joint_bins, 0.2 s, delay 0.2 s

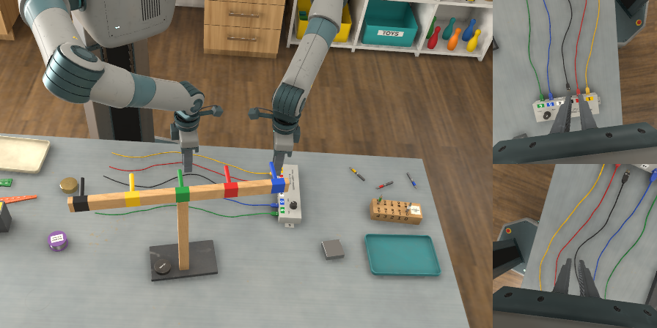R joints 101 14 -127 115 -95 55 33, 481 -44 847, 0 -1 -100, 92 -40 0, 18. L joints 99 26 -120 90 99 -64 114, 651 152 882, 0 0 -100, -81 58 0, 18. Torso joints 728. Camera 1377 -565 2022, -51 43 -75, 57 82 8

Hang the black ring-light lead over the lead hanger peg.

125 127 127 126 125 127 128 35 128 128 128 128 128 128 127 35 128
